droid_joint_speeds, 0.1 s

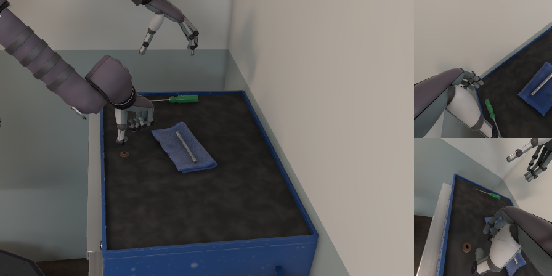R joints -46 25 -59 118 -124 -45 70, 561 -138 51, 1 0 -100, 52 85 1, 19, tips 15 17 121, 15 67 122, 6 35 80, -9 33 70, -22 32 62. L joints -4 28 32 90 -61 55 55, 674 59 204, 0 0 -100, -100 0 0, 114, tips 15 24 137, 21 -109 141, 4 -109 141, -13 -110 136, -28 -111 118. Torso joints 521. Camera 506 -1236 763, 19 82 -54, 98 -18 7

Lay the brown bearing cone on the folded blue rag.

[0.18, 0.08, 0.18, 0.19, 0.30, 0.16, -0.37, 0.83, 0.000, 0.000, 0.000, 0.000, 0.000, 0.000, 0.000, 0.000, 0.000, 0.000, 0.000, 0.000, 0.000, 0.000, 0.000, 0.00, 0.00, 0.00, 0.00, 0.00, 0.00, 0.00, 0.00, 0.000, 0.000, 0.000, 0.000, 0.000, 0.000, 0.000, 0.000, 0.000, 0.000, 0.000, 0.000, 0.000, 0.000, 0.000, 0.000]
